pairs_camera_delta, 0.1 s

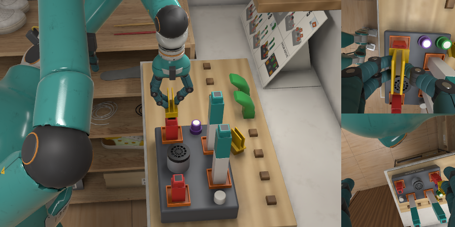R -180 -50 939, 0 71 71, 14 -70 70, 126, tips 0 -75 146, 12 74 147, -12 74 147. L 1 -35 1195, -1 71 71, 100 -4 5, 9, tips 0 13 145, 12 -13 146, -12 -13 146. Base. Camera 1030, 0 -71 -71

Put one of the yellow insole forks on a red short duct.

R: position x=+0 y=+0 z=+0 | L: position x=+2 y=+4 z=+3 rotation rx=+0.0 ry=-0.3 rz=+1.1 grip=-9 thumb thumb_x=+0 thumb_y=-20 thumb_z=-10 index index_x=+0 index_y=+15 index_z=-6 middle middle_x=+0 middle_y=+16 middle_z=-6
